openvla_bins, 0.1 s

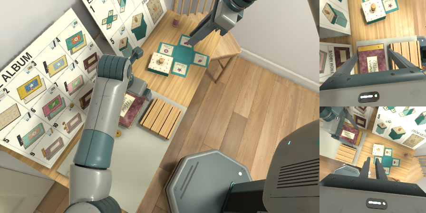R 106 -215 634, -43 24 87, 27 -88 38, 20. L -100 -60 751, 4 11 99, 90 42 -8, 120. Base. Camera 732, 13 -42 -90

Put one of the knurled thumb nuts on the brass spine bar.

128 127 129 128 128 128 39 123 144 120 118 122 123 160 128 128 128
